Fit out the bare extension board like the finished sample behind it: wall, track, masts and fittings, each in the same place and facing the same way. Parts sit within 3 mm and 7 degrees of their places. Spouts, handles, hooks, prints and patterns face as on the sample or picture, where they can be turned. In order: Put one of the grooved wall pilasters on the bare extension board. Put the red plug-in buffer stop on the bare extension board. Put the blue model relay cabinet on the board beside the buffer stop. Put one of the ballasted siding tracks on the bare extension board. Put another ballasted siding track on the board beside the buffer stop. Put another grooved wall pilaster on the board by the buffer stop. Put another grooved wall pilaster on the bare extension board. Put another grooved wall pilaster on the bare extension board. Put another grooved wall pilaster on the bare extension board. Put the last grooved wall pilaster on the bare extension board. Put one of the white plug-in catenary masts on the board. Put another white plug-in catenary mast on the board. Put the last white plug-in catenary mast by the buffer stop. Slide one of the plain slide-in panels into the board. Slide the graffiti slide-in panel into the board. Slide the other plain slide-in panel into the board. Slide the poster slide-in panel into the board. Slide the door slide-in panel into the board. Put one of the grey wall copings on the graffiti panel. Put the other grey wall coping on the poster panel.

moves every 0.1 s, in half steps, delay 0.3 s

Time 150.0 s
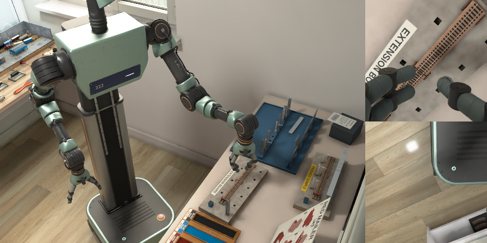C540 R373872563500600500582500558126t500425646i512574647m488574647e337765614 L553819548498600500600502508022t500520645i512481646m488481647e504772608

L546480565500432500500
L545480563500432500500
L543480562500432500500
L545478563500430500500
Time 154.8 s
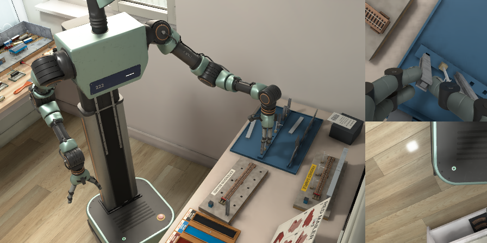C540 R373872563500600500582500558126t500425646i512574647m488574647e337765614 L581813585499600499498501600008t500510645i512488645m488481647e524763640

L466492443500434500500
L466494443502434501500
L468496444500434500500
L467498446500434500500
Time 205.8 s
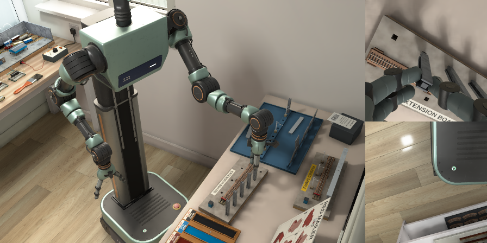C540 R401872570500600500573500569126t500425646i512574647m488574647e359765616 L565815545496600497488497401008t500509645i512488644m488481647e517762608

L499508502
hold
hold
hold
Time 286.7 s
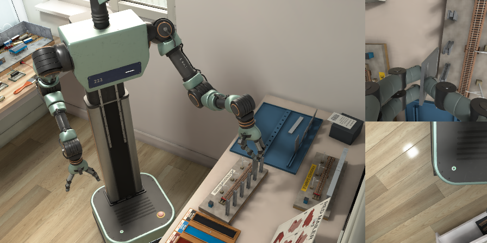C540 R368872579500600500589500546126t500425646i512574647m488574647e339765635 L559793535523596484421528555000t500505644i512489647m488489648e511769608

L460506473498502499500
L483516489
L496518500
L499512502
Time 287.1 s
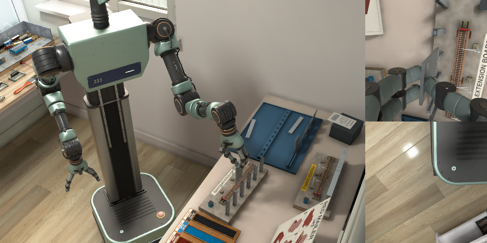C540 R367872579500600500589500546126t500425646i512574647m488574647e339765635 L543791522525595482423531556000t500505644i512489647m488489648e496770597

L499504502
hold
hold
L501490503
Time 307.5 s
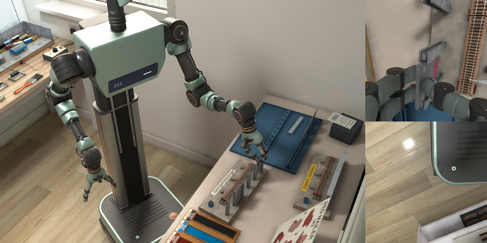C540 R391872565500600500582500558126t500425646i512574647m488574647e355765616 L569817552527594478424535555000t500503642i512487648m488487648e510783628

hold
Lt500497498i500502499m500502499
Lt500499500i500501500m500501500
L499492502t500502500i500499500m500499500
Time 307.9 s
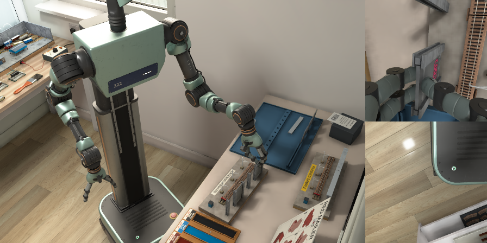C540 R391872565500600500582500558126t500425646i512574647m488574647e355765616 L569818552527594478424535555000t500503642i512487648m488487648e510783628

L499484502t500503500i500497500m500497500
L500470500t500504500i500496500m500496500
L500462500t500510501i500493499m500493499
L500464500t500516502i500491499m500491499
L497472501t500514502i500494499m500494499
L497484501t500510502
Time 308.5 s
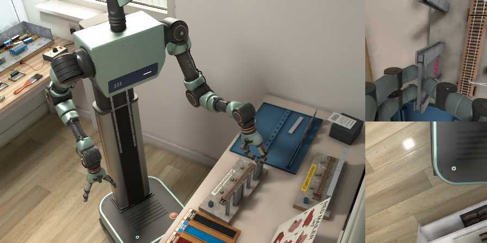C540 R391872565500600500582500558126t500425646i512574647m488574647e355765616 L569814552527594478424535555006t500507642i512484648m488484648e511782628

hold
Lt500503501
hold
L501496503
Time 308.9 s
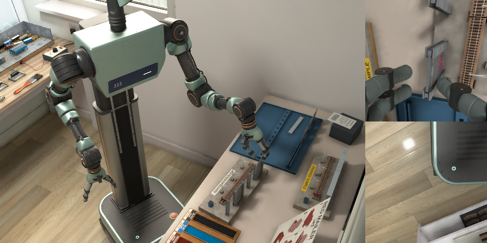C540 R391872565500600500582500558126t500425646i512574647m488574647e355765616 L569810552527594478424535555027t500521645i512477647m488477647e512782627

L505486507
L515478514502498501500
L539480535
L559490552501498503500
L573500565503496504500
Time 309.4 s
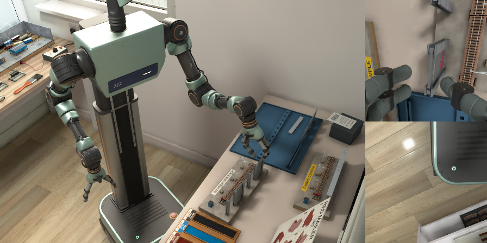C540 R391872565500600500582500558126t500425646i512574647m488574647e355765616 L570808554527594479424534555030t500524646i512477647m488477647e514781628

L578506568503496504500
L578508568503496504500
L577510570
L577510570501498503500
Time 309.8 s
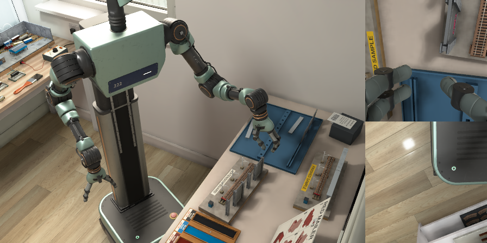C540 R391872565500600500582500558126t500425646i512574647m488574647e355765616 L583807564526595481422532554030t500524646i512477647m488477647e525776637

L577510570503496504500
L578508568504496502500
L580508569504496502500
L576510567
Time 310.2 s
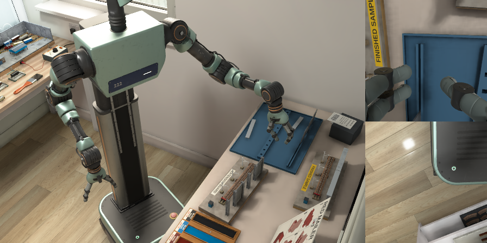C540 R391872565500600500582500558126t500425646i512574647m488574647e355765616 L602810581523596483420529552030t500524646i512477647m488477647e539765652

L577510570504496502500
L574508566
L567506558501498503500
L549504545502498501500
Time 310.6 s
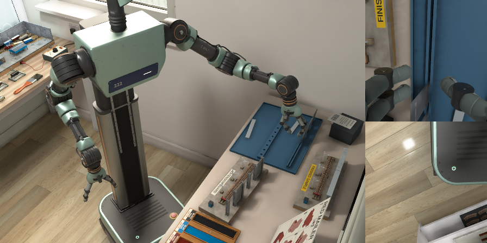C540 R391872565500600500582500558126t500425646i512574647m488574647e355765616 L617812594522596485418526551030t500524646i512477647m488477647e544759655

L530502529
R498500499 L512500512
L502498505
hold
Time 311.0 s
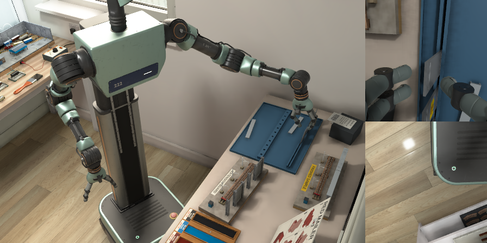C540 R391872565500600500582500558126t500425646i512574647m488574647e355765616 L631814605520597487417524550030t500524646i512477647m488477647e549753651

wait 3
L496496498
L495496497
hold
hold
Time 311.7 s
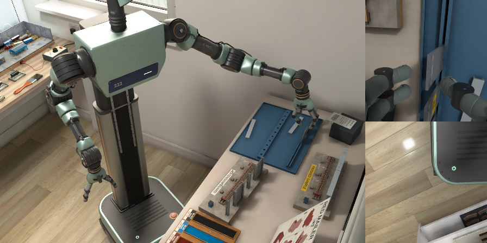C540 R391872565500600500582500558126t500425646i512574647m488574647e355765616 L632814606521597487417524550030t500524646i512477647m488477647e550753651

hold
L497508501502498501500
L497520501
L496528500
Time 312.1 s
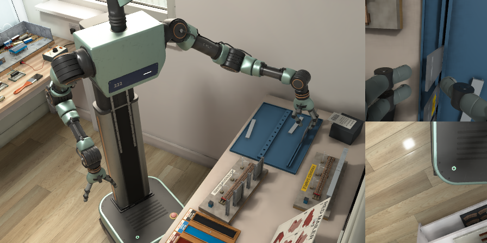C540 R391872565500600500582500558126t500425646i512574647m488574647e355765616 L631814606521597487417524550030t500524646i512477647m488477647e550753651

L496528500
L495526502
L496520500
L497508501
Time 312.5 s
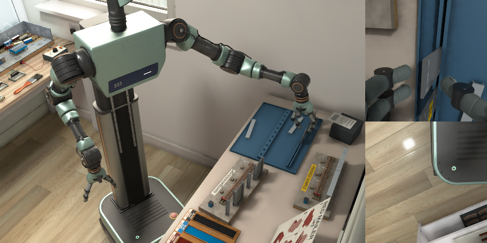C540 R391872565500600500582500558126t500425646i512574647m488574647e355765616 L631820606520597489416523549030t500524646i512477647m488477647e549755649

hold
hold
hold
Lt500496501i500504500m500504500
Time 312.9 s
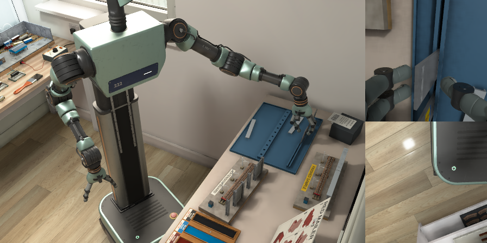C540 R391872565500600500582500558126t500425646i512574647m488574647e355765616 L631823606520597488416524549030t500524646i512477647m488477647e548755648

Lt500493499i500503501m500503501
Lt500493499i500503501m500503501
Lt500492498i500503501m500503501
Lt500493498i500504500m500504500
Lt500493499i500504500m500504500
Lt500494498i500505499m500505499
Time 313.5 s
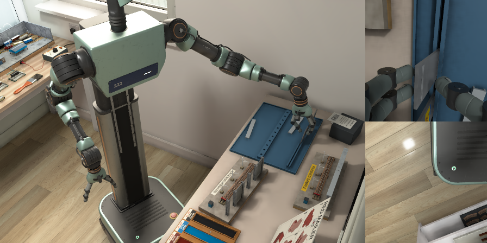C540 R391872565500600500582500558126t500425646i512574647m488574647e355765616 L631823606520597488416524549021t500517645i512480648m488480648e548755648

Lt500494498i500505499m500505499
Lt500494498i500505499m500505499
Lt500494498i500505499m500505499
Lt500494499
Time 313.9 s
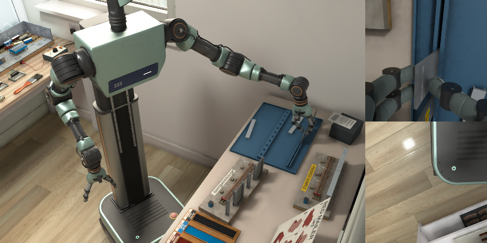C540 R391872565500600500582500558126t500425646i512574647m488574647e355765616 L631823606520597488416524549006t500509643i512485647m488485647e548755648

Li500504499m500504499
Lt500496500i500504499m500505499
L498486499t500495499
L498470499i500505499
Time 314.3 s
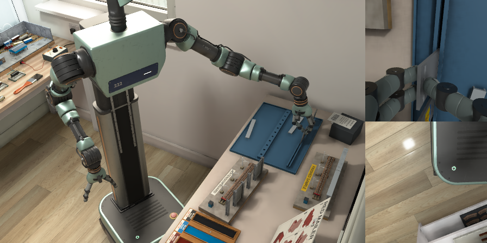C540 R391872565500600500582500558126t500425646i512574647m488574647e355765616 L631823606520597488416524549000t500505642i512488647m488488647e548755648

L500454500t500493497m500506497
L495444497t500492496i500506498m500507498
L476438481
L455434464498502499500
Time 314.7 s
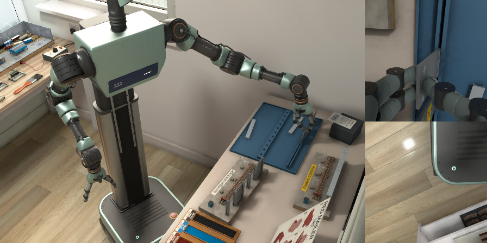C540 R391872565500600500582500558126t500425646i512574647m488574647e355765616 L631819606521597489416524549000t500504643i512488648m488488648e549755649

L437446446
L426460438498502499500
L420470431498504499500
L418472430498504499500
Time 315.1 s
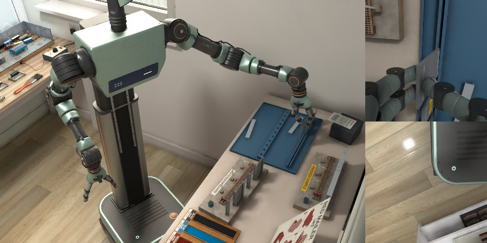C540 R391872565500600500582500558126t500425646i512574647m488574647e355765616 L625807601521597488417525550000t500503643i512487648m488488648e549753654

L420474431498504499500
L418472430
L418472430498502499500
L418472430499504497500
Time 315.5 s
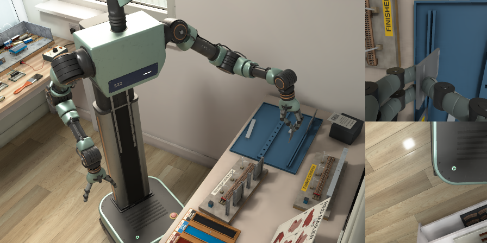C540 R391872565500600500582500558126t500425646i512574647m488574647e355765616 L608801586522597486418526551000t500503643i512487648m488488648e546757654

L418474430499504497500
L419472429
L418472430498502499500
L417472430498504499500
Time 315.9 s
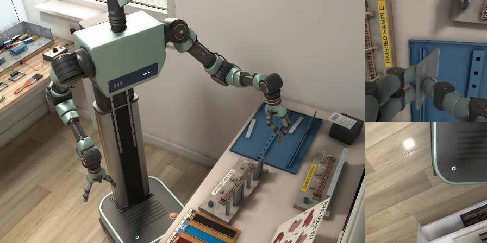C540 R391872565500600500582500558126t500425646i512574647m488574647e355765616 L591795571523596485420528553000t500503643i512487648m488488648e539766645

L419474433499504497500
L422474432
L421482434498502499500
L427492439498504499500
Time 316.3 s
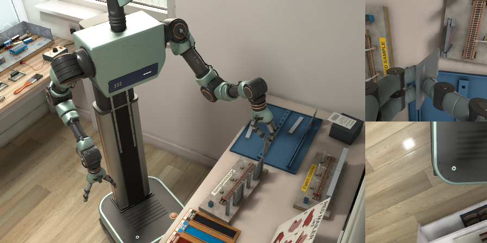C540 R391872564500600500582500558126t500425646i512574647m488574647e355765616 L574790556524596483421529554000t500503643i512487648m488488648e527774626

L455514464
L482530487
L497534501
L503526504
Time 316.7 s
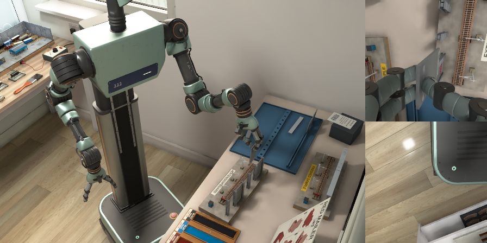C540 R391872564500600500582500558126t500425646i512574647m488574647e355765616 L559787542524595482423530556000t500503643i512487648m488488648e509777608

L501512503
L499502502
hold
hold
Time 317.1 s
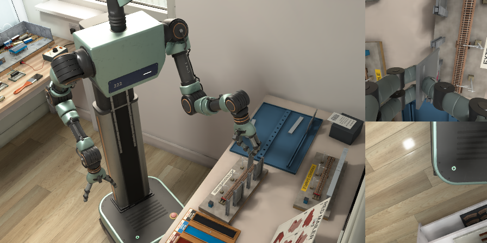C540 R391872565500600500582500558126t500425646i512574647m488574647e355765616 L558794542524595482423530556000t500503643i512487648m488488648e505779608

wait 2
L501498503
L500498504
hold
L499498502
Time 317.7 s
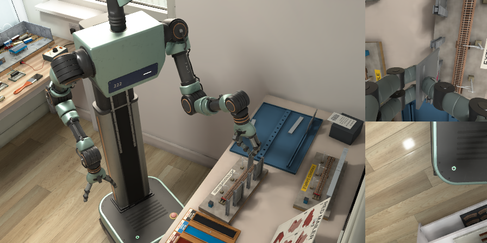C540 R391872564500600500582500558126t500425646i512574647m488574647e355765616 L558794542524595482423530556000t500503643i512487648m488488648e505779609

hold
hold
L501500498502500496500
L503500495505502494500
L502500492507502495500
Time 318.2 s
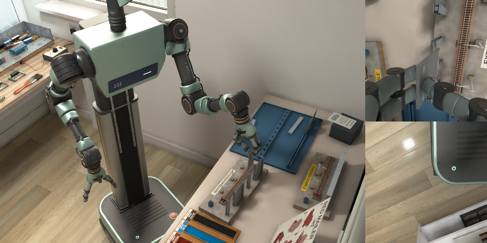C540 R391872564500600500582500558126t500425646i512574647m488574647e355765616 L558794542524595482423530556000t500503643i512487648m488488648e505779609

L503502490507502495500
L503502490506502492500
L503500495505502494500
L501498498504500497500
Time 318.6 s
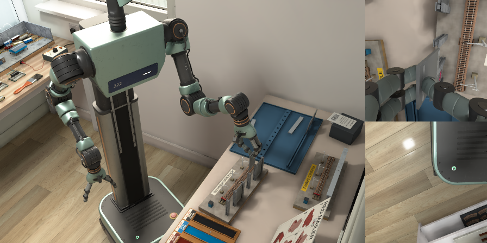C540 R391872564500600500582500558126t500425646i512574647m488574647e355765616 L559794541528595485424531558000t500503643i512487648m488488648e504778606

hold
hold
L499502502
L497506501
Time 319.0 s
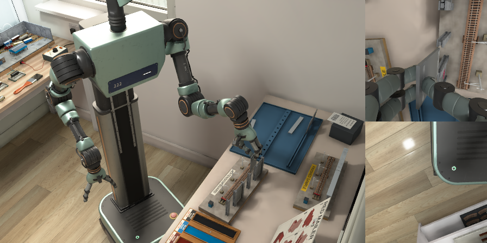C540 R391872564500600500582500558126t500425646i512574647m488574647e355765616 L560795539531595489426531559000t500503643i512487648m488488648e502777603

L497506501
L497504501498500499500
L499504502497500501500
L499504502
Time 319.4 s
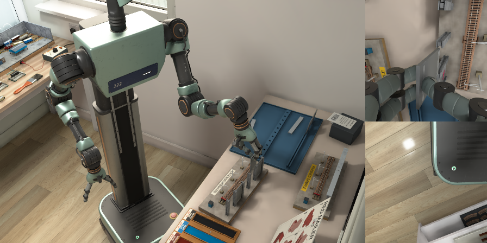C540 R391872564500600500582500558126t500425646i512574647m488574647e355765616 L560796539531595489426531559000t500503643i512487648m488488648e501777604

L503504504496500503500
L502506505494500504500
L503506508493500505500
L503506508493500505500
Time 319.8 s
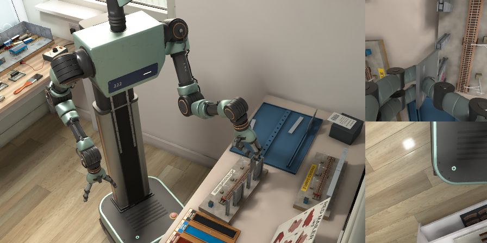C540 R391872564500600500582500558126t500425646i512574647m488574647e355765616 L560797539530595487426531559000t500503643i512487648m488488648e501778604

hold
hold
L499498502
hold
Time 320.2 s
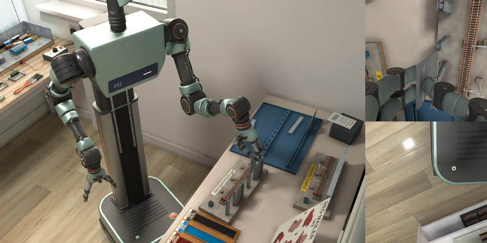C540 R391872564500600500582500558126t500425646i512574647m488574647e355765616 L560799540527595483424532557000t500503643i512487648m488488648e504779608

L499500502
L500508504497500501500
L500520504
L500532504497500501500
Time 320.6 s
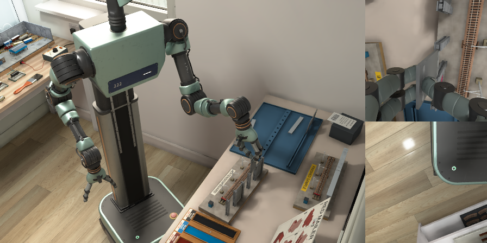C540 R391872564500600500582500558126t500425646i512574647m488574647e355765616 L560799540527595483425532557000t500503643i512487648m488488648e504779609

L499542502
L499548502
L499548502
L499546502
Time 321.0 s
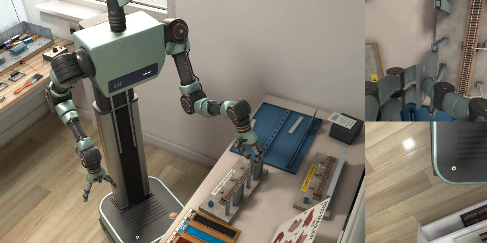C540 R391872564500600500582500558126t500425646i512574647m488574647e355765616 L561805541526595481424532557000t500503643i512487648m488488648e504780611

L499538502
L499530502
L499520502
L499508502
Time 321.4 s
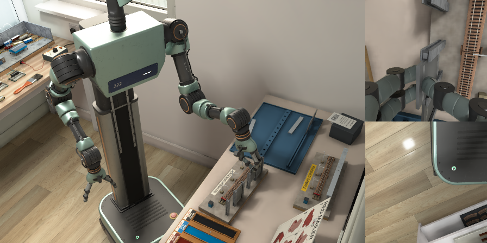C540 R391872564500600500582500558126t500425646i512574647m488574647e355765616 L561815541526595481424532557000t500503643i512487648m488488648e502781614

hold
hold
Lt500498498i500502499m500501499
L499498502t500499500i500501500m500501500
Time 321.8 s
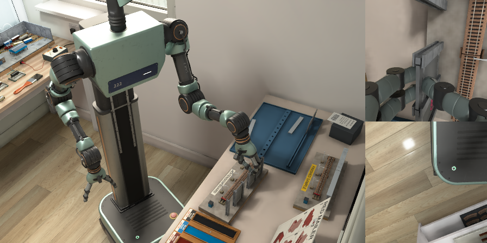C540 R391872564500600500582500558126t500425646i512574647m488574647e355765616 L561818541526595481424532557000t500503643i512487648m488488648e502782615

L499492502t500502500i500499500m500499500
L499482502t500503500i500497500m500498500
L500470500t500504500i500496500m500496500
L500462500t500510501i500493499m500493499
L499464502t500515502i500491499m500490499
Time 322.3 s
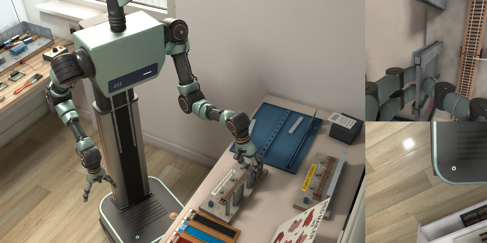C540 R391872564500600500582500558126t500425646i512574647m488574647e355765616 L561818541526595481424532557001t500504643i512486648m488487648e502782615

L499472502t500514502i500493499m500493499
Li500496499
L499494502t500505501
hold
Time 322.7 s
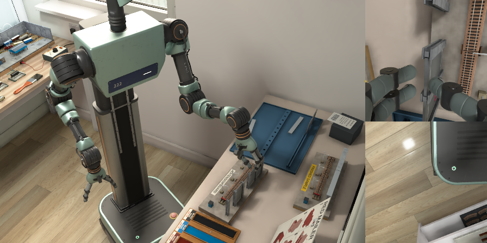C540 R391872564500600500582500558126t500425646i512574647m488574647e355765616 L561812541526595481424532557016t500514644i512480647m488481648e503781614

hold
L505486507t500501500
L514476516500498500500m500501500
L534478535
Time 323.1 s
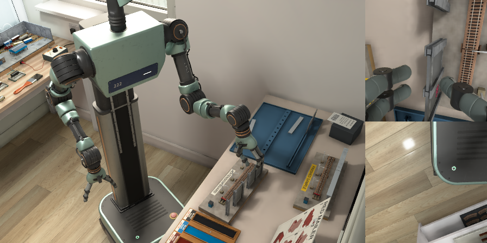C540 R391872564500600500582500558126t500425646i512574647m488574647e355765616 L561810541526595481424532557030t500523646i512476646m488476647e503781613

L553488555501498503500i500501500
L565496571
L572502576501498503500
L574506577501496503500
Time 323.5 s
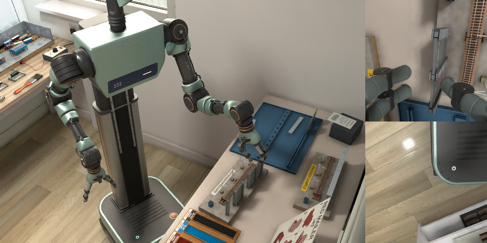C540 R391872564500600500582500558126t500425646i512574647m488574647e355765616 L566806546526595482424532556030t500524646i512476646m488477647e507781616

L572508576
L571506573502498501500
L571506573502498501500
L569506572501496503500
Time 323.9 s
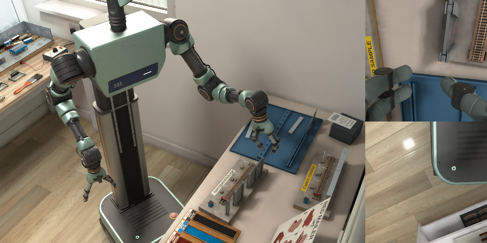C540 R391872565500600500582500558126t500425646i512574647m488574647e355765616 L581807562524595483422530555030t500524646i512477646m488477647e524777632

L571506573
L572506576502498501500
L570506575502498501500
L569506572501496503500
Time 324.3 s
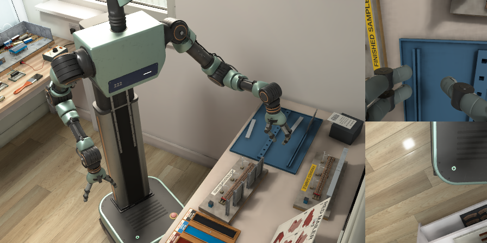C540 R391872565500600500582500558126t500425646i512574647m488574647e355765616 L597809577523596484420528553030t500524646i512477646m488477647e536769648

L571506573
L572504571502498501500
L571504573502498501500
L569506572502496501500
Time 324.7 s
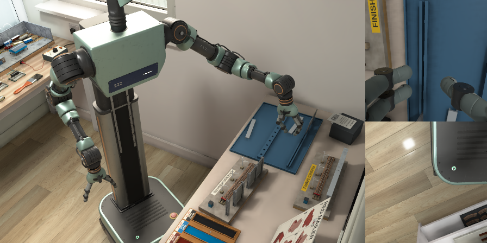C540 R391872565500600500582500558126t500425646i512574647m488574647e355765616 L613811593522597486419526552030t500524646i512477646m488477647e543759657

L569506572
L565504566500498500500
L559502561502498501500
L543502548
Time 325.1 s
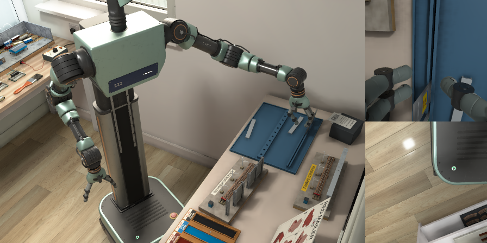C540 R391872565500600500582500558126t500425646i512574647m488574647e355765616 L630813611520597487417524551030t500524646i512477646m488477647e549751658

L527502531
L513500515501498498500
hold
hold
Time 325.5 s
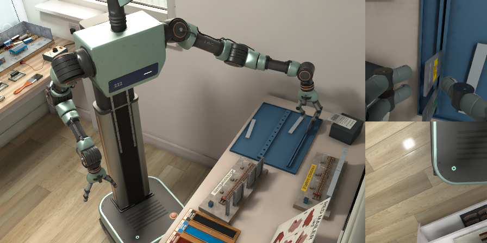C540 R391872565500600500582500558126t500425646i512574647m488574647e355765616 L641814622520597487417523550030t500524646i512477646m488477647e554747651

hold
hold
hold
L495496497
hold
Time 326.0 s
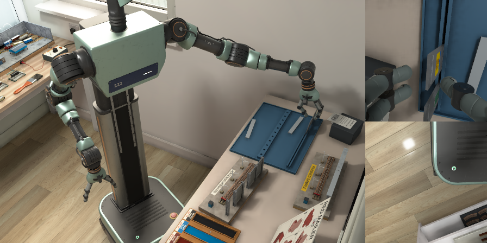C540 R391872565500600500582500558126t500425646i512574647m488574647e355765616 L641814622520597488416524549030t500524646i512477646m488477647e554746651

hold
hold
L497510501
L497522501
L496530500
